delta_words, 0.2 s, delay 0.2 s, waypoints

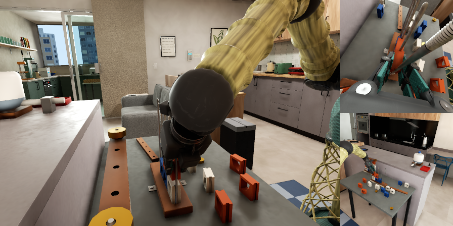R 5 219 409, -16 74 65, 97 -1 24, 22. Base. Camera 350, -1 24 97, 100 3 0

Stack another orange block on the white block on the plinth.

R down 17 tipaway 0 open 16 B500500500
